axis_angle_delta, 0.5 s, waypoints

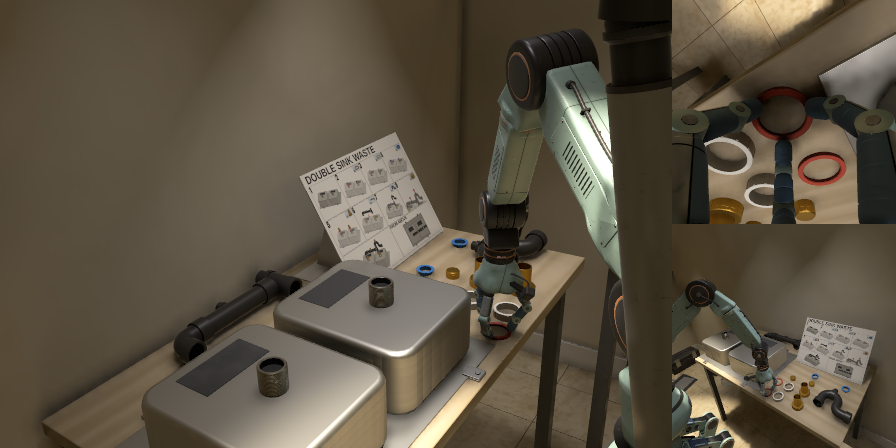R 351 -280 14, 0 0 -100, 81 59 0, 44, tips 0 -30 145, 26 15 146, -27 15 146. Base. Camera -203 742 725, 64 -66 -39, -73 -68 -5

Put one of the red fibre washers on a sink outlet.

position: 0.0 0.0 0.3; rotation: -0.57 -0.70 0.43 0.3; gripper: 2.9; thumb: 0.0 0.8 -0.2; index: -1.2 -0.6 -0.4; middle: 1.2 -0.6 -0.4
base: 0.0 0.0 0.0
